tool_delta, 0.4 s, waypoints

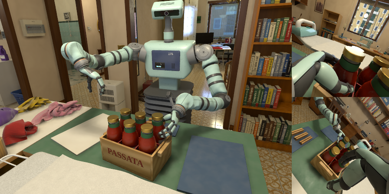R -233 258 767, -1 100 0, 89 1 -46, 55, tips 12 6 104, 18 73 105, 4 73 106. L 41 387 639, -87 42 -25, -27 1 96, 58, tips 12 -4 105, 17 -74 106, 2 -76 105. Base. Camera 534, -1 36 93, 100 3 0

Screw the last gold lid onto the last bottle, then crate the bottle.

R501500500500500500499t499499500i500501500m500500500 L490502504500500500485t506461491i500524497m501516498 B500500500
